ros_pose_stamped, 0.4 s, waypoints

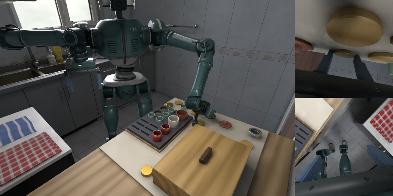R 367 -200 245, 0 0 -100, -1 -100 0, 110. L 419 410 23, -32 70 -64, -91 -42 0, 49. Base. Camera 1050 -77 534, -86 19 -48, 23 97 -3
right_pose: {position: {x: 0.3674, y: -0.2003, z: 0.2454}, orientation: {x: 1.000, y: -0.004, z: 0.001, w: 0.001}}
right_gripper: {position: 0.1100}
left_pose: {position: {x: 0.4187, y: 0.4099, z: 0.0234}, orientation: {x: -0.762, y: 0.488, z: 0.358, w: 0.230}}
left_gripper: {position: 0.0489}
base: {forward: 0.0000, left: 0.0000, turn_left: 0.000}

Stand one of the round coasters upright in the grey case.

left_pose: {position: {x: 0.4201, y: 0.4054, z: 0.0433}, orientation: {x: -0.766, y: 0.491, z: 0.349, w: 0.223}}
left_gripper: {position: 0.0406}
base: {forward: 0.0000, left: -0.0001, turn_left: 0.000}
